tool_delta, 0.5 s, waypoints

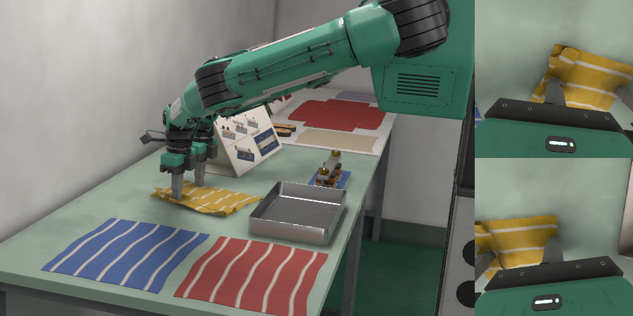R -70 600 1916, 0 100 -1, 41 1 91, 0. L -122 597 1779, 0 100 1, 40 0 92, 0. Base. Camera 614, 2 26 96, 100 -6 0

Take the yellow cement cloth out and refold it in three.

R500510502500500500500 L500464503500500500501 B500500500
